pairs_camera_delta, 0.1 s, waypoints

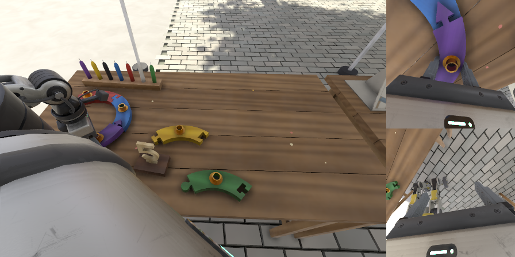R 441 166 86, 0 62 79, 79 48 -38, 110. L -304 40 519, 0 62 79, 57 64 -51, 50. Base. Head 37 52. Camera 457, 0 -62 -78

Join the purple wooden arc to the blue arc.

R: position x=-1 y=+0 z=+0 | L: position x=+0 y=+6 z=+8 rotation rx=+0.1 ry=+0.1 rz=+0.0 grip=-10 | base forward=+1 left=+0 turn_left=+0.0 | head pan=-0.4 tilt=-0.1
